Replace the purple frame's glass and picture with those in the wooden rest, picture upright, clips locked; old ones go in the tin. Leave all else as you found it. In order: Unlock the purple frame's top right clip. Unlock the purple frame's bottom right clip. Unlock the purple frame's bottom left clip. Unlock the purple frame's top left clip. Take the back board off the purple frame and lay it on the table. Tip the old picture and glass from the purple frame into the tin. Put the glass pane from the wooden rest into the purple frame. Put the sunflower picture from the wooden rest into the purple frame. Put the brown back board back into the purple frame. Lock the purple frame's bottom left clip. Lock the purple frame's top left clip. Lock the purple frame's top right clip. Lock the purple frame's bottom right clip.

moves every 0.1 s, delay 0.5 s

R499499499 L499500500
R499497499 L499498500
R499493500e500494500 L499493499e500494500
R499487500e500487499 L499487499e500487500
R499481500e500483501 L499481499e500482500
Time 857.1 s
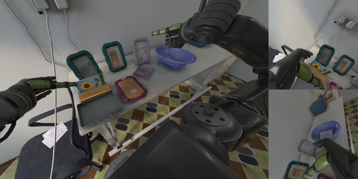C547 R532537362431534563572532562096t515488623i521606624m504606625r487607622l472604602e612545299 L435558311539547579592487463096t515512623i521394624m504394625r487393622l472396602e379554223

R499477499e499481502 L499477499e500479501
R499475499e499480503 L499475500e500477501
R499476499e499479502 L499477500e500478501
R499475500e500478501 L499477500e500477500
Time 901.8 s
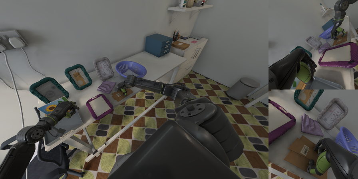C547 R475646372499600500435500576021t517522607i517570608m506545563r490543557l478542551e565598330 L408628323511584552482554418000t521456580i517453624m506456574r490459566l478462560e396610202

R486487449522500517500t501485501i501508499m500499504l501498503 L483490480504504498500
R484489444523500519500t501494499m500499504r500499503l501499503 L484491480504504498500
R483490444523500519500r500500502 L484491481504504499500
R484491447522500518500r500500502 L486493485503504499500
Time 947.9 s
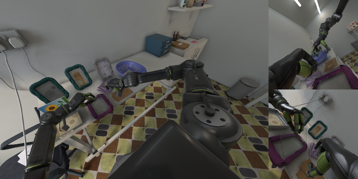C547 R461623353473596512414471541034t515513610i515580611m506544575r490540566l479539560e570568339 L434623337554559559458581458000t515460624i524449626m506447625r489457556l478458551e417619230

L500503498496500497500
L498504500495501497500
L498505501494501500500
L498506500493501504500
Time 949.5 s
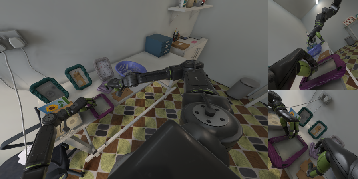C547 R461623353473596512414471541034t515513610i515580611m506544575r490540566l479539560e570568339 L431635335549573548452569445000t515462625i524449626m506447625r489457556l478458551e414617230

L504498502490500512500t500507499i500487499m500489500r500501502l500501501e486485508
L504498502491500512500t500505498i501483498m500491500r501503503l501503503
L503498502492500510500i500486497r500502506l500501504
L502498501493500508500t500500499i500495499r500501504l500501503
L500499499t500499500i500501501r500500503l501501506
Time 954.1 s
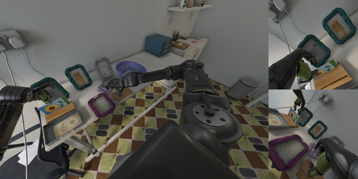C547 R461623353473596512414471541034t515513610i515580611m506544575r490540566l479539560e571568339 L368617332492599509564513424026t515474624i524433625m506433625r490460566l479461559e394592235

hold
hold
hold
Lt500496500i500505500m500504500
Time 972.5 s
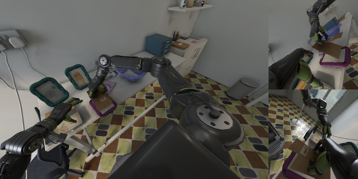C547 R446615338502600494428497430021t517522607i517569608m506545563r490543556l478542551e534567345 L418619315506587550489550414096t515512623i524394624m506394625r490460566l479461560e399612199

Lt556448490i502474485m499478495r498491534l500500514
Lt553421470i502469478m498464485r494449554l493478540
Lt518411454i502473477m498468483r493405532l481436537
Lt485431460i501484484m499477484r493411501l479423514
Li501493492m500488490r499449482l487440487
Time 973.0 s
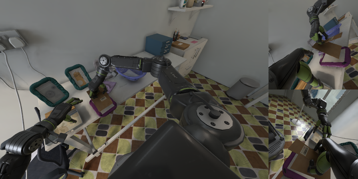C547 R446615338502600494428497431021t516522607i517569608m506545562r490543556l478542551e534567345 L418619315506587550489550414096t518510624i524393624m506393625r490460566l479461560e399612199

Lt488489494i499501501m500496496l496479489
Lt496505505i493524520m499520514r501506504l501494494
Lt494521512i490555530m499568521r502543516l502515509
Lt484534512i493580523m501599489r505586497l511557509
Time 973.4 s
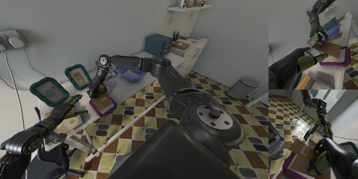C547 R446615338502600494428497431021t516522607i517569608m506545562r490543556l478542551e534567345 L418619315506587550490550414047t578420588i526362603m505355610r483390620l467422605e399612199

Lt472543502i497567509m502581459r507584460l517576481
Lt472538494m504540452r506551451l514558460
Lt479526493l510522465
Lt491511498i500505499m500502491
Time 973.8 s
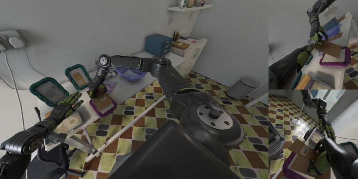C547 R446615338502600494428497431021t516522607i517569608m506545562r490543556l478542551e534567345 L418619315506587550489550414021t558401579i522370611m504360613r483367608l459383591e399612199

Lt496504498i500504499r500500494l501500494
R501502499 Lt498502499i500505499r500500495
R503509498499499499500
R502515499499499498500
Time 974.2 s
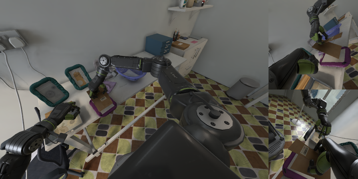C547 R446615338502600494428497431021t516522607i517569608m506545562r490543556l478542551e534567345 L418619315506587550490550414000t529448584i517446626m506455579r490459575l476461570e399612199

R498518501
R495519505500499499500
R492521507
R491521508500500500500
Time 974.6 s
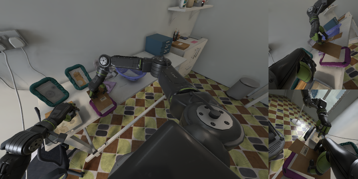C547 R447616338502600494428497430021t516522607i517569608m506545562r490543556l478542551e534568345 L418619315506587550489550414000t522455581i517451625m506456574r490460567l478461560e399612199

R493521506
R496518505
R499513504
R500507503 L502501501
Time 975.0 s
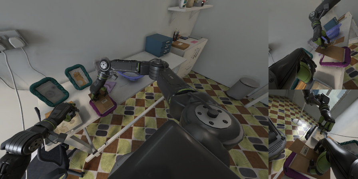C547 R445625340504600493429498429021t516522607i517569608m506545562r490543556l478542551e529572344 L418619315506587550489550414000t521456581i517453624m506456574r490460567l478461560e399612199

R502503502t498505498i502492496 L505506503
R503501502 L507510505
R504500501 L508511506500499500500
R504501499e502498501 L508510507
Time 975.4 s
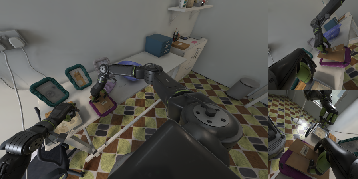C547 R443634343504600493429498429021t516522607i517569608m506545562r490543556l478542551e525576342 L418619315506587550489550414000t521456581i517453624m506456574r490460567l478461560e399612199

R504504497e501499501 L508510507
R503505496 L508510506
R503506495501500499500 L508511505500499500500
R503506495 L507510506
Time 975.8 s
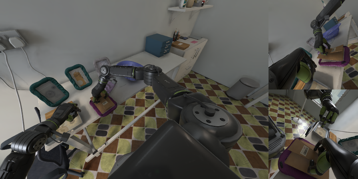C547 R443635344504600493429498429020t515522607i518569608m506545562r490543556l478542551e526577342 L420622317506587550490550414000t521456581i517453624m506456574r490460567l478461560e402615201

R502506497 L507510506
R501507499 L506507504
R500506499 L503503501
R500505498 L501500500
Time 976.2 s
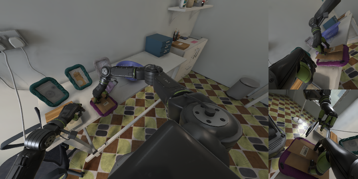C547 R444637343504600493429498429020t515522607i518569608m506545562r490543556l478542551e527577342 L423627320506587550490550414000t521456581i517453624m506456574r490460567l478461560e406618203

R500504498
R499503497
R498501496t501505498i501492497
hold
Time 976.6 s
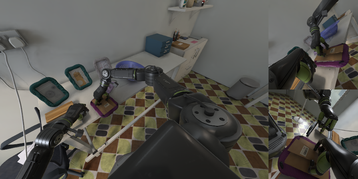C547 R445641342505600494429499430020t515522607i518569608m506545562r490543556l478542551e527579342 L426631322505587550491550414000t521456581i517453624m506456574r490460567l478461560e408620205

R499500498
hold
hold
hold
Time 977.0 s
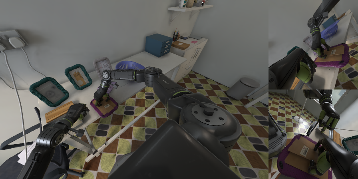C547 R444643342505600494429499429020t515522607i518569608m506545562r490543556l478542551e526580341 L426631322505587550491550414000t521456581i517453624m506456574r490460567l478461560e408620205

hold
hold
hold
R500500499
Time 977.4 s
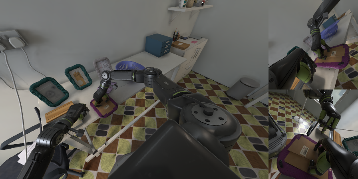C547 R444643341505600494429499429020t516522607i518569608m506545562r490543556l478542551e526580341 L426631322505587550491550414000t521456581i517453624m506456574r490460567l478461560e408620205

hold
R501501499
R501501499
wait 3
L507501496
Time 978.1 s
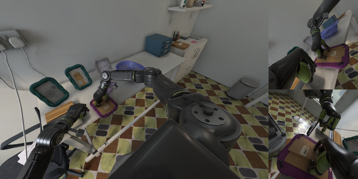C547 R444644341505600494429499429021t516522607i518569608m506545562r490543556l478542551e526580341 L426631322505587550491550414000t521456581i517453624m506456574r490460567l478461560e408620205

L516504493501499500500
L528508488501498500500
L538511483500498500500
L537512484
L529512488500499500500
L516510495
L506508500
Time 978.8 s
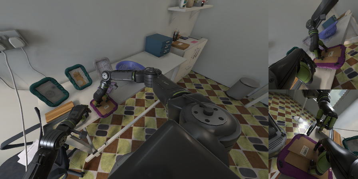C547 R444644341505600494429499429021t516522607i518569608m506545562r490543556l478542551e526580341 L432633320505586550492550414000t521456581i517453624m506456574r490460567l478461560e414624203

L501504504
L501501506
L501499506
L501499505
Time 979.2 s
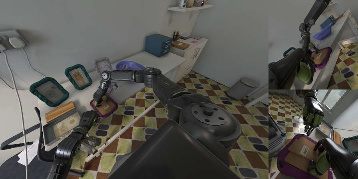C547 R444643342505600494429499429021t516522607i518569608m506545562r490543556l478542551e525580341 L444639315504586550494550414000t521456581i517453624m506456574r490460567l478461560e424630198

L502499504
L503499503i500497501
L503499503
L502498502i499497501
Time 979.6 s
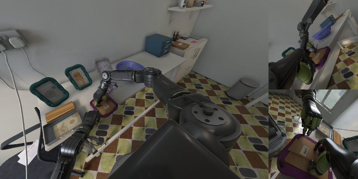C547 R444644342505600494429499429021t516522607i518569608m506545562r490543556l478542551e525580341 L445640317504586550494550414000t521456581i518454624m506456574r490460567l478461560e425630200

L499493501i499497501
L492488501
L474488503i500501500
L457490507
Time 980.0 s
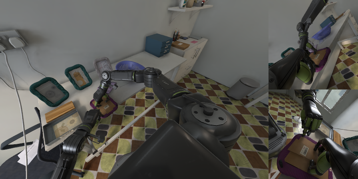C547 R444644341505600494429499429021t516522607i518569608m506545562r490543556l478542551e525580341 L446640319504586550494550414000t521456581i518453624m506456574r490460567l478461560e426630202

L452494514
L455497522
L463501534
L471505541
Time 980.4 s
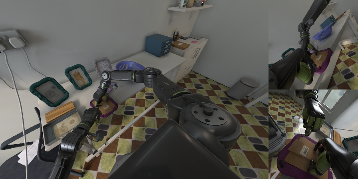C547 R443643341505600494429499429020t516522607i518569608m506545562r490543556l478542551e525580341 L441636320504587550493550414000t521456581i517451625m506456574r490460567l478461560e421628204

L481507537
L488508526
L497507513
L503505503
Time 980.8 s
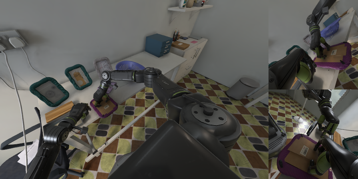C547 R444644342505600494429499429021t516522607i518569608m506545562r490543556l478542551e526580341 L422636330504587550493550414000t521456581i517452624m506456574r490460567l478461560e409620211

L506503499
Rt501505498 L508501500
L508499501
L507499501
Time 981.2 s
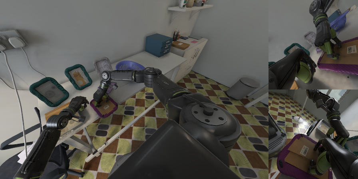C547 R444643341505600494429499429021t516522607i518569608m506545562r490543556l478542551e526580341 L416639342504587550493550414000t521456581i517452624m506456574r490460567l478461560e407615222

L505499502
L504499502
L504499502
L503498501
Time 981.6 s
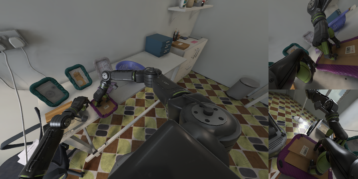C547 R444644341505600494429499429021t516522607i518569608m506545562r490543556l478542551e526580341 L419640343504586550493550414000t521456581i517453624m506456574r490460567l478461560e410617222

L502493499
L501488495
L500486485
L500486475
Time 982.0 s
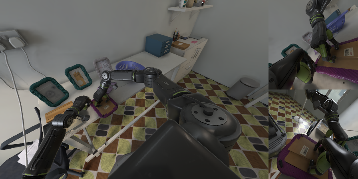C547 R444644341505600494429499429021t516522607i518569608m506545562r490543556l478542551e526580341 L421640344504586550493550414000t521456581i517453624m506456574r490460567l478461560e411617223

L499487469
L499487469
L499490474
L499493482
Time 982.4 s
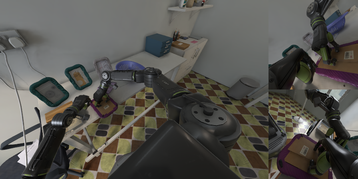C547 R444644341505600494429499429021t516522607i518569608m506545562r490543556l478542551e526580341 L421636341504586550493550414000t521456581i517453624m506456574r490460567l478461560e410618221

L500496491
L501498497
hold
hold
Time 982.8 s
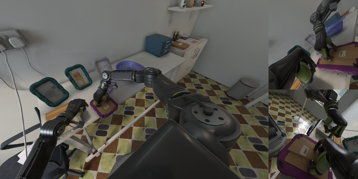C547 R444644341505600494429499429021t516522607i518569608m506545562r490543556l478542551e526580341 L421631329504586550494550414000t521456581i517453624m506456574r490460567l478461560e407618210

hold
R498501499 L498497495
R495501499500501500500 L495495489500501500500
R489500499500502500500 L491494482500502500500
R485500500 L488492478500503500500
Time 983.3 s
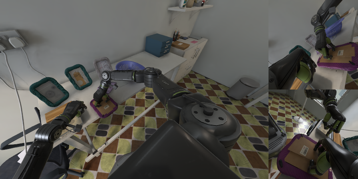C547 R444644341505600494429499429021t516522607i518569608m506545562r490543556l478542551e526580341 L421630327504586550494550414000t521456581i517453624m506456574r490460567l478461560e407618208

R482500500500502500500 L486491475500503500500
R481500500500502500500 L486491475500503500500
R481499500500502500500 L488492476500503500500
R482499500500502500500 L489492477500504500500
R482499500500502500500 L491493481
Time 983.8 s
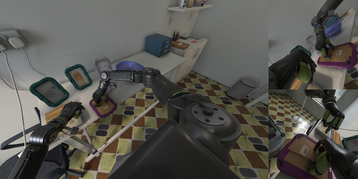C547 R440644342505600494428499431021t517522607i518569608m506545562r490543556l478542551e521580340 L418629322505587550492550414000t521456581i517453624m506456574r490460567l478461560e402615202

R482499501500502500500 L494494487500502500500
R482499501 L497497493
R484498501501502501500
R489498500
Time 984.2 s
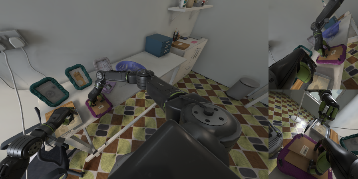C547 R432643342505600493426499433021t517522607i518569608m506545562r490543556l478542551e513581337 L412625311507586550488550414000t521456581i517453624m506456574r490460567l478461560e395607191

R494498500
R498499500
R500499499
hold
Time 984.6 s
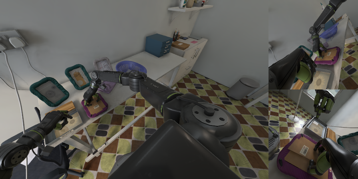C547 R424643343505600493424499434021t517522607i518569608m506545562r490543556l478542551e503580333 L409624306508586550485550415000t521456581i517453624m506456574r490460567l478461560e393604188

hold
hold
hold
hold
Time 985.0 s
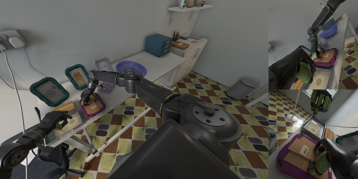C547 R421643343504600494424499435021t517522607i518569608m506545562r490543556l478542551e501580331 L410624306508586550486550415000t521456581i517453624m506456574r490460567l478461560e393604188

hold
R502499500
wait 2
R502498499
Rt500503499i500496499
Rt500500499i500499500
R501497500t500498500i500502500
R501496500t499495500i500505500
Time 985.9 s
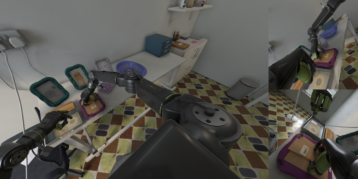C547 R421643343504600494424499435021t517522607i518569608m506545562r490543556l478542551e501580331 L410624306508586550486550415000t521456581i517453624m506456574r490460567l478461560e393604188

R501492499t498490504i498512502m500499503r500499502l500499501
R502486499t499493502i498509502m500499507r500500504l501497503
R503482503500504502500m500498507r500499504l501498505e511491510
R505482509500510505500m500499507r500497504l501499503
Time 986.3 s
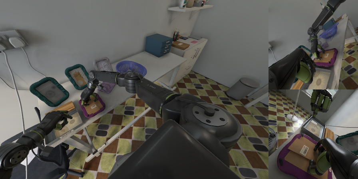C547 R422643343504600494424499435021t517521607i517570608m506545562r490543556l478542551e501580332 L410624306508586550486550415000t521456581i517453624m506456574r490460567l478461560e393604188

R507486515499517510500m500500505r500497504l500500502 L503500504
R510490521499523514500m500501504r500499504l500500502 L504502511
R512492525499528516500r500501503 L505504518
R512492525499530517500r500500502e552505510 L506507523
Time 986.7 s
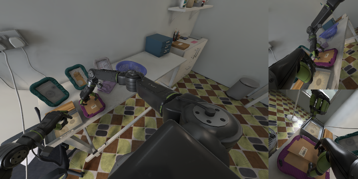C547 R422638344503600494422499437034t516513609i516580610m506543568r490543559l478539554e504577334 L410624306508586550486550415000t521456581i517453624m506456574r490460567l478461560e393604188

R511493524500529517500r500500502l501500502 L507508525
R510493523500527516500 L506507524500499500500
R508494520500525514500 L505506522
R506495513500518511500l500500501e516493502 L504504516
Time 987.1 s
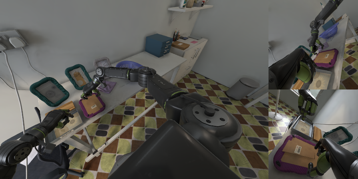C547 R424634352483598495408482465034t516513609i515580610m506544574r490540564l478539557e524579341 L410625311508586550485550415000t521456581i517453624m506456574r490460567l478461560e394606192

R504495508500512508500e510504499 L503503511
R503498506499510506500e510522493 L502502509
R503497506499510506500 L502502509
R505498508500511506500 L503502511
